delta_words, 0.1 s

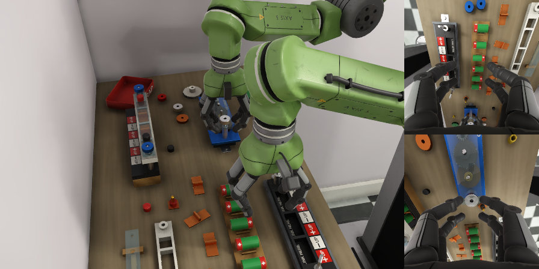R 35 593 717, 0 100 0, 100 0 5, 29, tips 19 -22 146, 18 23 147, -18 21 146, -18 -21 146. L 91 533 441, 0 100 0, -98 1 -18, 56, tips 18 36 147, 18 -36 147, -18 -36 147, -18 36 147. Base. Camera 683, -2 66 75, 100 3 0

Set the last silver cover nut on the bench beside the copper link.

R left 9 away 1 cw 30 open 1t500500500i500500499m500500501r500500500 L right 0 open 1t500501500i500499500m500499500r500501500 B500500500
